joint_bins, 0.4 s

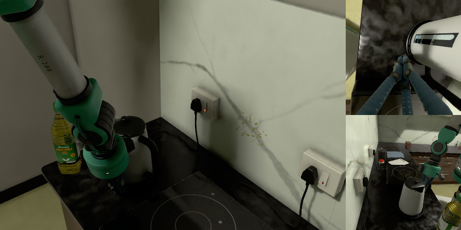R joints -33 -11 83 87 58 9 -12, 454 325 44, 16 27 -95, 17 94 29, 2. Torso joints 161. Camera 359 -400 748, 28 79 -54, 95 -33 0

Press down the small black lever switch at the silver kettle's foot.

135 114 91 176 111 131 139 103 128
